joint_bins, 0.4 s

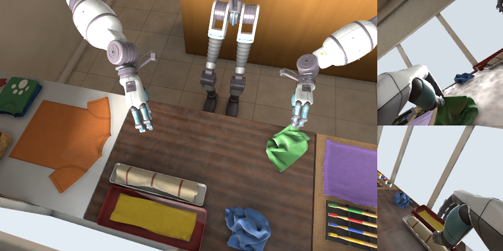R joints 127 64 -104 118 46 -33 61, 764 -178 1053, 32 26 -91, 86 32 39, 40, tips 22 28 153, 30 88 154, 6 88 154. L joints 68 90 -86 139 -42 -59 117, 558 372 896, 68 3 -74, -74 -3 -68, 0, tips 20 -50 154, 25 -68 155, 5 -61 154. Torso joints 434. Base. Camera 1101 118 1812, -42 -17 -89, -26 96 -7

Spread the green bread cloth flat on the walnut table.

106 137 149 134 113 138 180 86 128 128 128 128 128 128 128 128 128 157 119 163 139 234 118 63 0 128 128 128 128 128 128 128 128 128 128 128 128 128
